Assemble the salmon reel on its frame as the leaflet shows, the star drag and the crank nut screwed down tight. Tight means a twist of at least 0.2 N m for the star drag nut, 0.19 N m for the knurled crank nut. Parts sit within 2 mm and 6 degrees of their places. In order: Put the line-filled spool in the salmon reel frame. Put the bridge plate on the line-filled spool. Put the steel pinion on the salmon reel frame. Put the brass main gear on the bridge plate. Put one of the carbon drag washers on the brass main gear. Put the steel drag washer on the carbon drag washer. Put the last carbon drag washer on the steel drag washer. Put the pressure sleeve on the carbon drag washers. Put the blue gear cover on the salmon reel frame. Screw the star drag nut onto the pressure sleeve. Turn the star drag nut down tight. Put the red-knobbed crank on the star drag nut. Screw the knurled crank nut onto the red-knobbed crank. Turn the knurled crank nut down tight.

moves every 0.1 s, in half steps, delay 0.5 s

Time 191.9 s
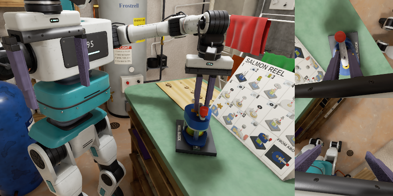C527 R453550349501600500448501414128e381482328 L547581388500600500401500513021e534524461

L500492500
L500482500
L500462500
L501436502500498500500
L504436516500490500500
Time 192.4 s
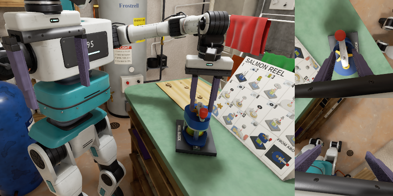C527 R454550349501600500448501414128e381482328 L547581388500600500401500513048e534524461

L506458537500476500500
L511482553500468500500
L513496559500464500500
L511502559500462500500
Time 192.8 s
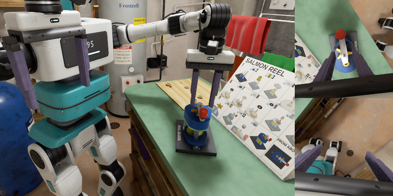C527 R454550349501600500448501414128e381482328 L547577388500600500401500513048e534522461

L511504559500462500500
L511504557502464501500
L511506559501464502500e500496552
L511508559501462502500e499500556
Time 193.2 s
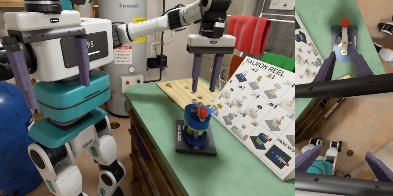C527 R454550349501600500448501414128e381482328 L548567395500600499400500497048e534518467

L511508559500462500500
L511512557500464500500
L513516558502464501500
L513520559502462501500
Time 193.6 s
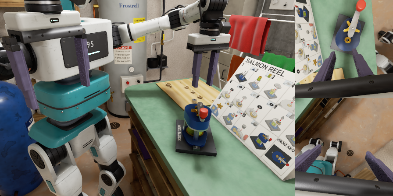C527 R454550349501600500448501414128e381482328 L551568409501600499406500466048e536518480

L511524559500462500500
L511528559500464500500
L511530559502464501500
L511534557502464501500
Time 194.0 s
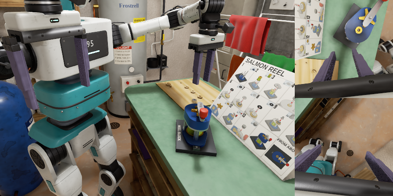C527 R454550349501600500448501414128e381481328 L554570422500600499420500441048e535519492

L511540557500462500500
L511544559500462500500
L511546559500464500500
L511548557500464500500
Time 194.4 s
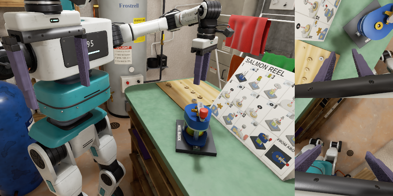C527 R454550349501600500448501414128e381481328 L556575434501600499437500422048e533523504

L513548559500464500500
L511548559500462500500
L511546559500462500500
L512548555502466501500
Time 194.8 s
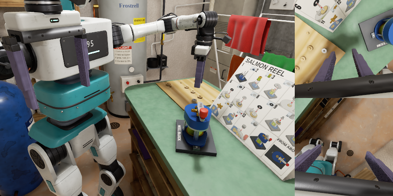C527 R454550349501600500448501414128e381481328 L559585448501600500465500406048e530528515

L511554551502468501500
L506550537500476500500
L504538518
L501524504501496498500
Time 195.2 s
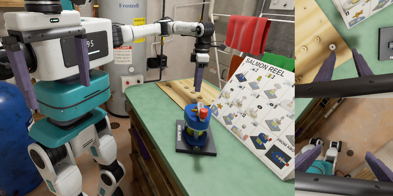C527 R454550349501600500448501414128e381481328 L561595461500600499493500400048e524533525

hold
L500502500500500500500
hold
hold
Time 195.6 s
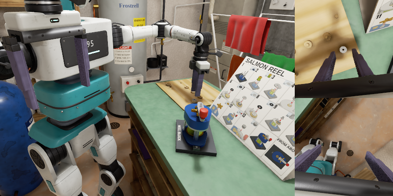C527 R454550349501600500448501414128e381481328 L563606471500600500514500401048e520536531

L500506500500500500494
L500516500
L500530500
Re500502500 L500538500e503500497
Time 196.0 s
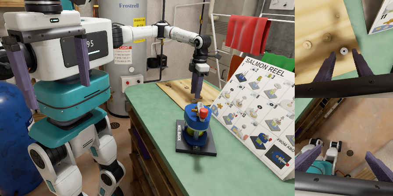C527 R454550349501600500448501414128e381481328 L563608471500600500515500401048e519537532

L500532500
L500520500
hold
L500502500
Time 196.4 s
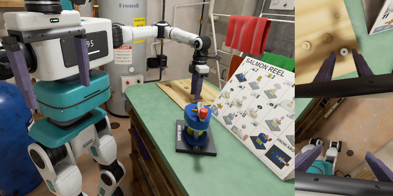C527 R454550349501600500448501414128e381481328 L563611471500600500515500401048e519537532

hold
L500500500
L500500500500500500469
hold
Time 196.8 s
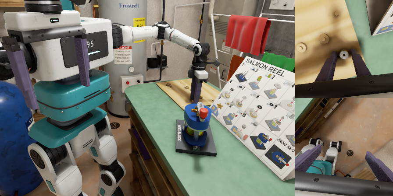C527 R454550349501600500448501414128e381481328 L563617471500600500515500401042e520538531

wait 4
L500498500
L500488500
L501474498
L500452492500498500500
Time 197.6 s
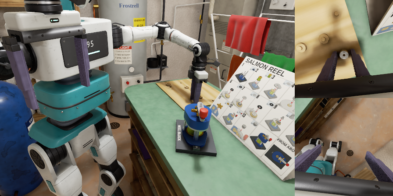C527 R454550349501600500448501414128e381481328 L563617471500600500515500401027e520538531

L496430484500494500500
L492420467500488500500
L491418450500480500500
L487422434499474502500
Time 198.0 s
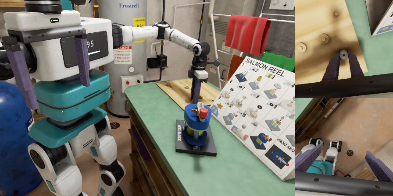C527 R454550349501600500448501414128e381481328 L563617471500600500514500401023e520538531

L485426425501472502500e533466447
L486428424502470501500e533462439
L486430422500468500500e530464436
L485434419498468499500e524460436
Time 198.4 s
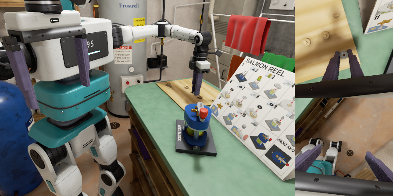C527 R454550349501600500448501414128e381481328 L563604468501600500518500402023e521535530

L483436417500468500500e521460429
L482444412500466500500
L481454410500464500500
L482466408500464500500
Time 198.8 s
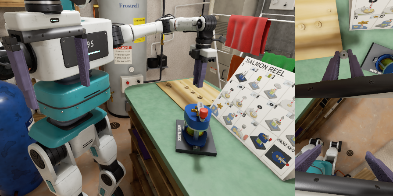C527 R454550349501600500448500414128e381481328 L560587454500600500537500407023e528528519

L482474408498464499500
L484484408498464499500
L483490410498464499500
L481496410498464499500
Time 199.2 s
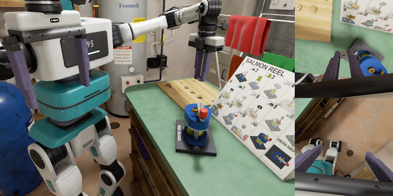C527 R454550349501600500448500414128e381481328 L556571433500600501561500421023e533520502

L483500410498464499500
L486516424501470498500
L489534441501478498500
L494536467498488499500
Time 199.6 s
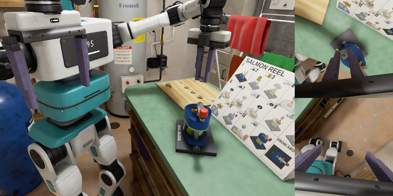C527 R454550349501600500448500414128e381481328 L552566415500600501579500438023e534514483

L499528489
L500514500
hold
hold
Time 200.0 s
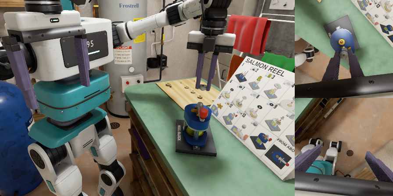C527 R454550349501600500448500414128e381481328 L548565396500600501592501462023e532513465

L500508500
L500516500
L502518501
L502516501
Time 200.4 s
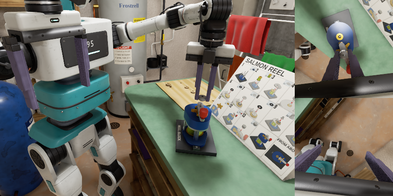C527 R454550349501600500448500414128e381481328 L547572390500600500595500469023e532515462

L500514500
L500512500
L500506500501498498500
hold
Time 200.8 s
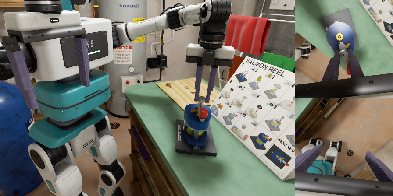C527 R454550349501600500448501414128e381481328 L547573390500600500595500469023e533516463

hold
L502504501500544500500
L502504501500586500500
L502504501501600498500
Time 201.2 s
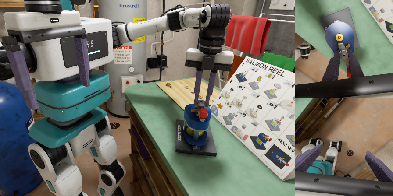C527 R454550349501600500448501414128e381481328 L547577390500600500595500469023e533518463

L502504501501602498500
L502504501500602500500e501502502
L502502501500602500500
L502502501500602500500
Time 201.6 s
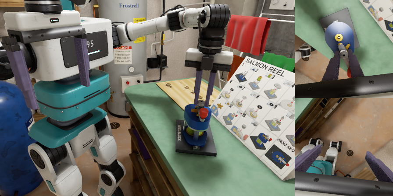C527 R453550349501600500448501414128e381481328 L547577390500600500591500458023e533518463

L502502501500602500500
L502502501500602500500
L502502501500600500500
L502502501500600500500
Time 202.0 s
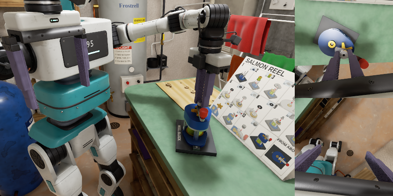C527 R453550349501600500448501414128e381481328 L547577390500600500537500407023e534519463

L500502500500602500500
L500502500500602500500
L500502500500600500500
L500502500500600500500
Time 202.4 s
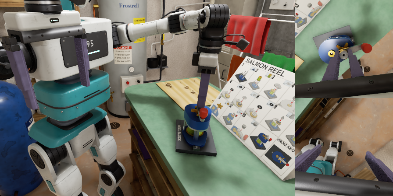C527 R453550349501600500448501414128e381481328 L547577390500600500470500405023e534521463

L500502500500602500500
L500502500500602500500
L500502500500600500500
L500502500500600500500
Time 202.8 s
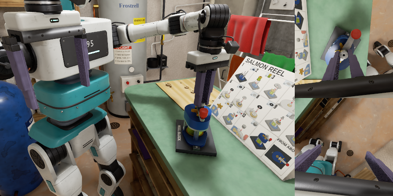C527 R454550349501600500448501414128e381481328 L547577390500600500408500461023e535522463

L500502500500602500500
L500502500500602500500
L500502500500600500500
L500502500500600500500
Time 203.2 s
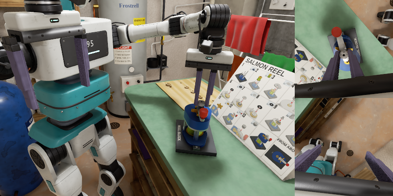C527 R454550349501600500448501414128e381481328 L547577390500600500407500536023e535524463

L500502500500602500500
L500502500500602500500
L500502500500600500500
L499502502500600500500
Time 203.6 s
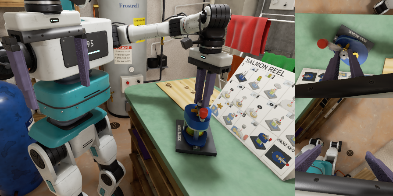C527 R454550349501600500448501414128e381481328 L547577390500600500449500586023e535525462

L499502502500594500500
L499502502500558500500
L499502502500520500500
hold
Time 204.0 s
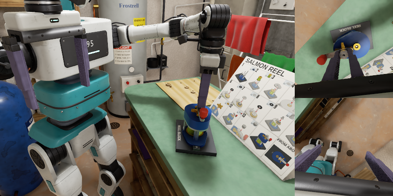C527 R454550349501600500448501414128e381481328 L547577390500600500532500595023e535526462

hold
L500500500500500500500
hold
hold
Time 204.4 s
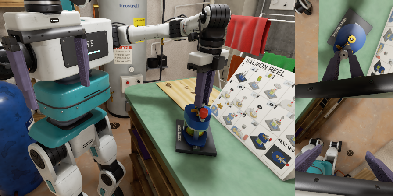C527 R454550349501600500448501414128e381481328 L547577390500600500582500558023e535527462

hold
L500500500500500500510
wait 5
L500500500500496500500
L500500500500464500500
L499502502500426500500
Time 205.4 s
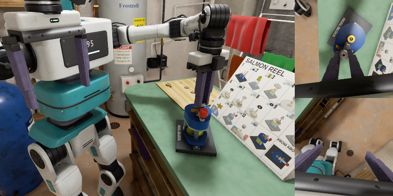C527 R454550349501600500448501414128e381481328 L547577390500600500583500556023e535527462

L499502502500404500500
L500500500500400500500
L500500500500400500500
L500500500500398500500
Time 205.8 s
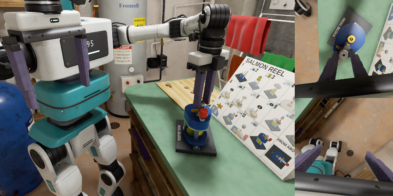C527 R454550349501600500448501414128e381481328 L547577390500600500582500557033e535527462

L500500500500398500500
L500500500500400500500
L500500500500400500500
L500500500500400500500
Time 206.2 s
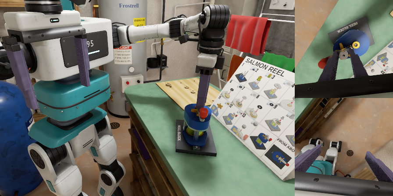C527 R454550349501600500448501414128e381481328 L547578390500600500540500592033e535527462

L500500500500398500500
L500500500498398499500
L501500498498400499500
L500500500500400500500
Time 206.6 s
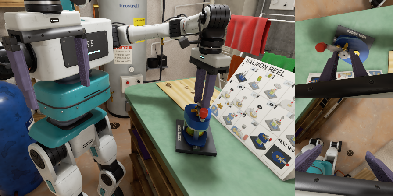C527 R454550349501600500448501414128e381481328 L547577390500600500465500594033e535526462

L500500500500400500500
L500500500500400500500e498490506
L500500500500398500500
L500498500500398500500
